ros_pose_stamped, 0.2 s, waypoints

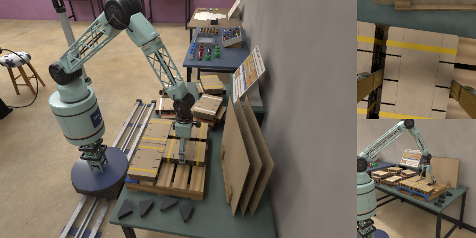R 805 -234 123, 0 0 -100, 0 -100 0, 161. Base. Camera 938 -1083 1055, -15 76 -63, 99 17 -3
pose: {position: {x: 0.8051, y: -0.2340, z: 0.1225}, orientation: {x: -1.000, y: 0.001, z: 0.000, w: 0.002}}
gripper: {position: 0.1615}
base: {forward: 0.0000, left: 0.0000, turn_left: 0.000}

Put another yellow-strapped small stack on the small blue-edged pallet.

pose: {position: {x: 0.8050, y: -0.2354, z: 0.1305}, orientation: {x: -0.999, y: 0.001, z: 0.003, w: 0.039}}
base: {forward: 0.0000, left: 0.0002, turn_left: 0.000}
